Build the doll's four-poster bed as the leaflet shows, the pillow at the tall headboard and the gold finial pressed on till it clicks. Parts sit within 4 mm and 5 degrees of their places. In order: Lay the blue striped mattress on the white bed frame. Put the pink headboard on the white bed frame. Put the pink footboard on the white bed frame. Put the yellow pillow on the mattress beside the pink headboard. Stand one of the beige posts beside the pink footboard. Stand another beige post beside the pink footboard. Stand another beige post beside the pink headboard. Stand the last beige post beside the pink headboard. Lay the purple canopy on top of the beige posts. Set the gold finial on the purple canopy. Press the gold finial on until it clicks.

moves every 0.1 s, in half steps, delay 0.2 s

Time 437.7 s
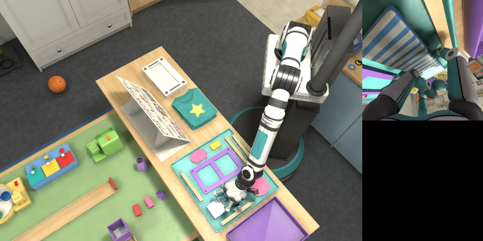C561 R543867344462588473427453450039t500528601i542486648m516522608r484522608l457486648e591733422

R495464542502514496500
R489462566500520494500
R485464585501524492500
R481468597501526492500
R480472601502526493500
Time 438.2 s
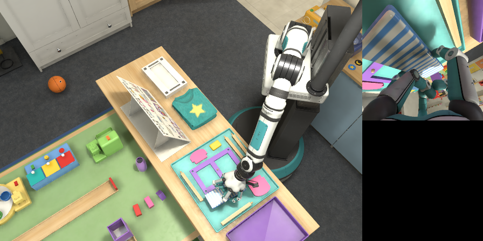C561 R541859356462590478420456459039t500528601i542486648m516522608r484522608l457486648e590724427

R477476603503526495500
R475478602503526495500
R474480600502524496500
R472480602502524496500
R472482602503526497500
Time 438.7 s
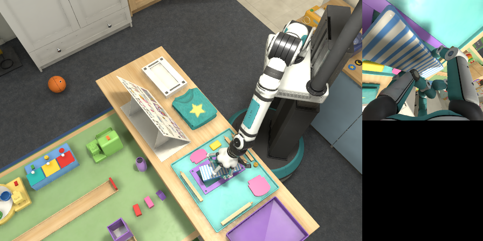C561 R534852383463592488410462480038t500528601i542486648m516522608r484522608l457486648e586710438

R471484600503524497500
R470486599503524497500
R468486600503524497500
R467488599503524497500
R465490600503522500500
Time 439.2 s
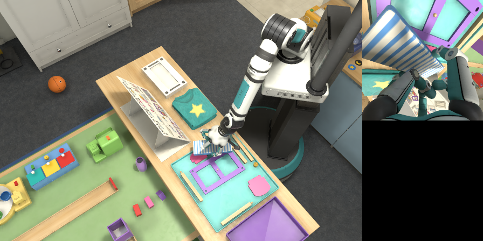C561 R526848411465594498406465501039t500528600i542486648m516522608r484522608l457486648e581701450

R464490598503522500500
R464490598503522500500
R463492597503522500500
R463492597503522500500
R461494598504522502500
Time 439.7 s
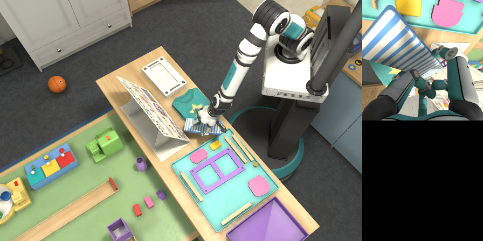C561 R515845439466594507408465520039t500528600i542486648m516522608r484522608l457486648e574696462

R460496597503522503500
R459496595503522503500
R457498594503522503500
R456500595503520503500
R456500595503520503500
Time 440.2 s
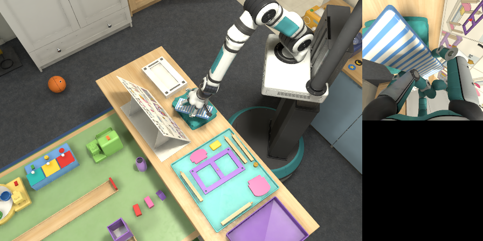C561 R502845468468593517416464540039t500528601i542486648m516522608r484522608l457486648e566696477

R455500594503520503500
R453502592504520504500
R452504591504518504500
R452506591504518504500
R450508592504520504500
